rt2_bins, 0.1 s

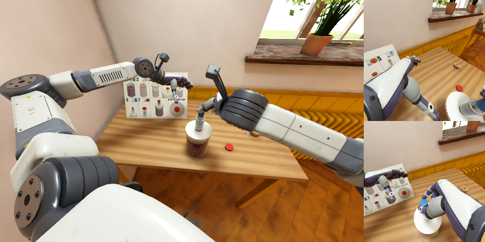R 462 200 290, 4 70 -72, 100 -5 1, 8, tips 15 31 124, 15 63 125, 7 45 63, -10 42 56, -22 42 51. L 542 331 260, 8 -63 -77, -99 -13 0, 96, tips 15 31 112, 21 -125 112, 4 -125 113, -12 -126 110, -29 -121 89. Base. Head 36 44. Camera 116 48 578, 58 42 -70, 58 -81 0

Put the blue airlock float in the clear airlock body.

0 128 128 127 127 129 129 255 128 128 128 128 128 128 128 128 128 128 128 128 128 128 128 128 128 128 128 128 128 0 128 128 128 128 128 128 128 128 128 128 128 128 128 128 128 128 128 128 128 128
